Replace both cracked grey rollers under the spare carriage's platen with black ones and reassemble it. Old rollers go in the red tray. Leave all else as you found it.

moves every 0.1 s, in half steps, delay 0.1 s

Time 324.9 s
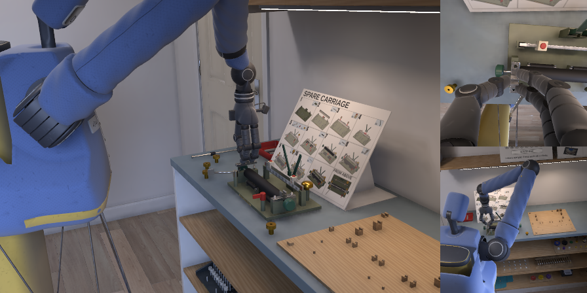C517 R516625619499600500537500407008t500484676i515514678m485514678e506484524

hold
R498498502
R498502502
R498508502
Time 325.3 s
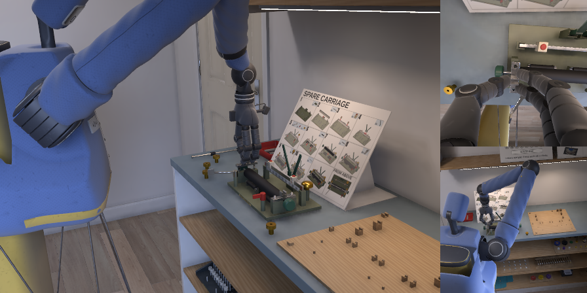C517 R516625619500600500537500407008t500484676i515514678m485514678e506484524

R498510502e505504503
R498508502
R496508503500500498500
R496510503
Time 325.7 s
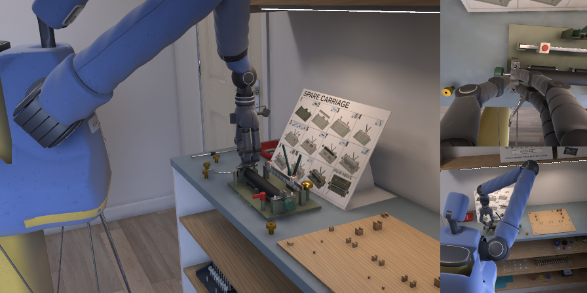C517 R516627619500600500537500407008t500484676i515514678m485514678e506485525

R498510500
R498508500
hold
hold
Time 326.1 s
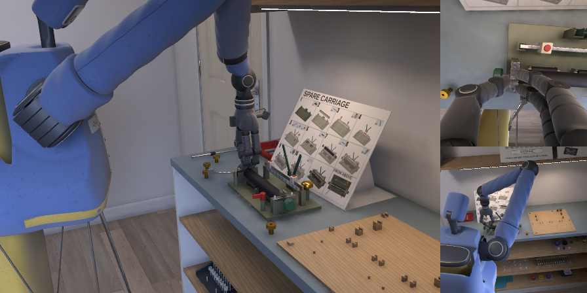C517 R516629619500600500537500407007t500484676i515514677m485514678e507486525

R498498502
hold
hold
hold
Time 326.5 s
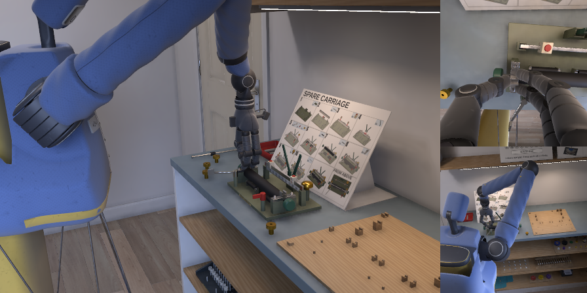C517 R516629619500600500537500407007t500484676i515514677m485514678e507486525

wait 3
Rt500501499i500501500m500500499
Rt500498500i500503501m500502500
Rt500498500i500503501m500503500
Rt500498500i500503500m500503500
Ri500503500m500504500
